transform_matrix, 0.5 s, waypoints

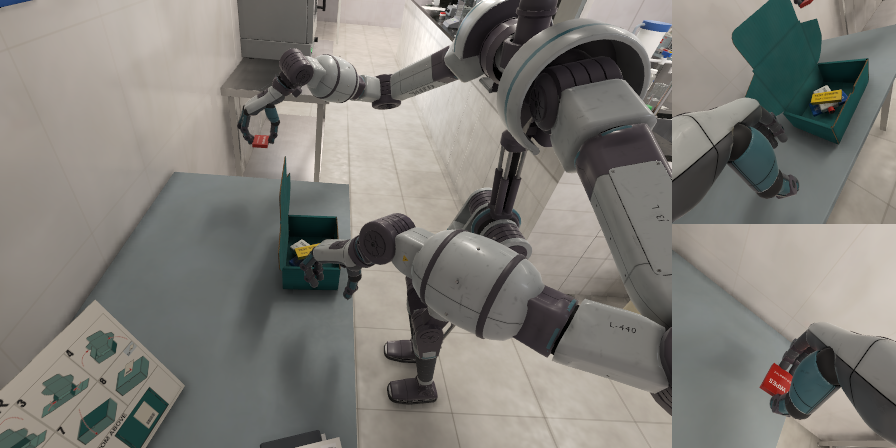R 681 -223 1022, 1 0 -100, 99 14 1, 45, tips 22 25 154, 29 90 155, 6 89 154. L 423 307 924, 0 0 -100, -86 51 0, 62, tips 21 -17 154, 30 -99 155, 5 -99 155. Base. Camera 457 884 1575, -4 -78 -63, -100 -2 8
right matrix: -0.138 0.990 0.007 0.681 0.990 0.138 -0.002 -0.223 -0.003 0.006 -1.000 1.022; gripper: 0.045; thumb: 0.022 0.025 0.154; index: 0.029 0.090 0.155; middle: 0.006 0.089 0.154
left matrix: -0.507 -0.862 -0.005 0.423 -0.862 0.507 -0.002 0.307 0.005 0.003 -1.000 0.924; gripper: 0.062; thumb: 0.021 -0.017 0.154; index: 0.030 -0.099 0.155; middle: 0.005 -0.099 0.155
base: 0.000 0.000 0.000

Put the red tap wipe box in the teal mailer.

right matrix: -0.295 0.956 -0.006 0.586 0.956 0.295 -0.002 -0.157 0.000 -0.006 -1.000 1.150; gripper: 0.030; thumb: 0.023 0.037 0.152; index: 0.029 0.083 0.154; middle: 0.006 0.085 0.153
left matrix: -0.507 -0.862 -0.004 0.423 -0.862 0.507 -0.002 0.307 0.004 0.003 -1.000 0.924; gripper: 0.063
